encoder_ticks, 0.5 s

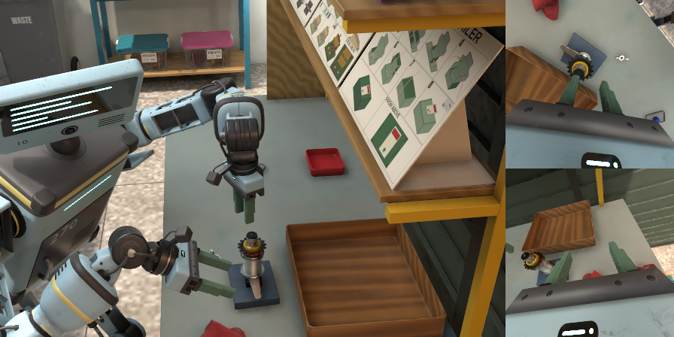R joints 105 41 -54 107 61 -64 -154, 634 -120 228, 71 51 -49, 58 -81 -1, 69. L joints 144 20 -95 76 -68 99 -66, 552 102 219, 1 0 -100, -84 54 -1, 39. Torso joints 379. Base. Camera 1126 -899 1062, -41 74 -53, 88 47 -1
3244,2509,1439,3264,2746,1324,298,69,3690,2278,967,2913,1275,3175,1299,39,379,0,0,2048

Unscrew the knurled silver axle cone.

3244,2509,1440,3264,2746,1324,298,69,3655,2242,985,2845,1235,3183,1042,39,379,0,0,2048
